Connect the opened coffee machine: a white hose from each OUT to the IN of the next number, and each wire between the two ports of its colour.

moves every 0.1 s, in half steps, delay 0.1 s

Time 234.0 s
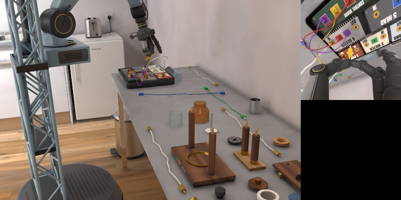C520 R499609757527596494535496594000t500489659i530595676m500507662r470594676e445445708

R523524484488522465500e466528575
R526526483490524466500e482538571
R530532483490532464500e487550578
R537536482490544464500
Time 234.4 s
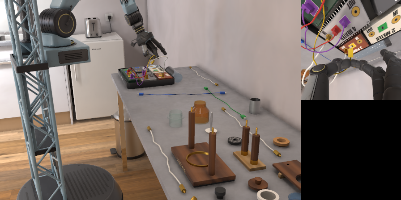C520 R504613754545587481548494587000t500489659i530594676m500507662r470594676e439450722

R538540481491548467500
R535536483493544472500
R527526486494534480500
R520520490493524486500
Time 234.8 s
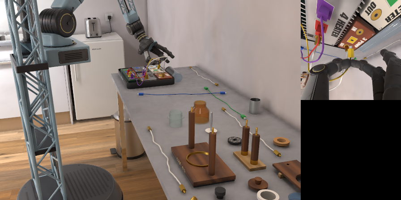C520 R511620750553575461571485569000t500489659i530594676m500507662r470594676e438463737

R514514493495516491500
R509508495496510494500
R504502497m500486491
Rt500506496i500500501m500489494r500499501
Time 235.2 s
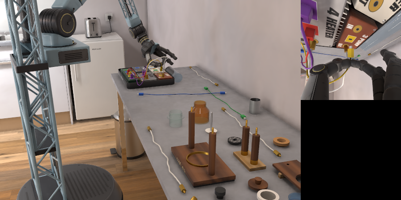C520 R514623748553571453577483561000t500489659i530594676m500507662r470594676e440470743

Rt500505497m500491495r500500501
Ri500501500r500501500
Ri500502499r500502499
hold
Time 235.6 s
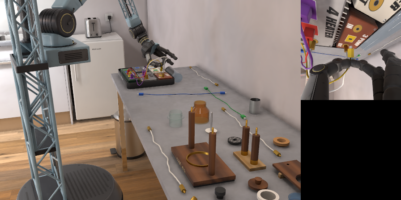C520 R514623748553571453577483561000t500489659i530595676m500507662r470595677e440471743

Ri500502499r500502499
R498506504500494500500
R497516507500486500500
R496522509499480502500
R496522509499480502500
